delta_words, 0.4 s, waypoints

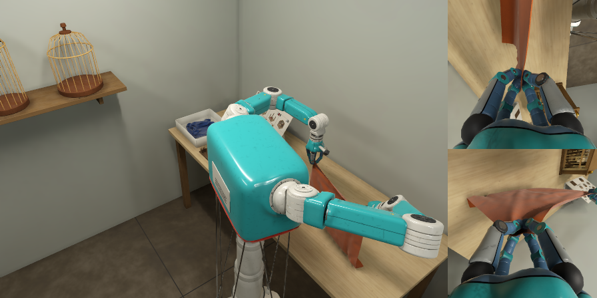R 527 1013 935, -22 77 60, 48 -45 75, 0, tips 0 -6 123, 6 0 125, 0 6 125, -8 0 125. L 403 1012 1275, 1 100 -3, -42 -2 -91, 0, tips 0 6 124, 8 0 124, 0 -7 124, -5 0 127. Base. Camera 1353, -1 59 81, 100 2 0

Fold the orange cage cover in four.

R left 28 down 33 near 10 tipaway 1t500521484i467500471m500466471r535500471 L left 29 down 34 near 10 tipaway 0t500474482i467500472m500533472r539500468 B500500500
